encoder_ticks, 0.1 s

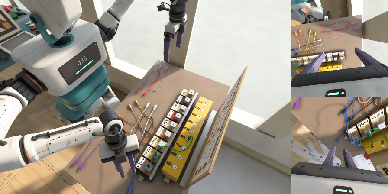R joints 116 35 -119 105 87 -79 109, 511 -222 147, 26 -23 -94, 67 74 0, 34. L joints -22 127 36 102 124 -90 31, 406 345 293, 0 0 -100, 0 100 0, 128. Torso joints 341. Base. Camera 655 -271 788, -35 49 -80, 84 53 -4
3366,2451,699,3243,3042,1152,3287,34,1793,3489,2455,3209,3463,1021,2395,128,341,0,0,2048

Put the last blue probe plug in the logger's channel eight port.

3329,2398,661,3195,3004,1125,3461,34,1792,3490,2454,3209,3463,1021,2395,128,341,0,0,2048
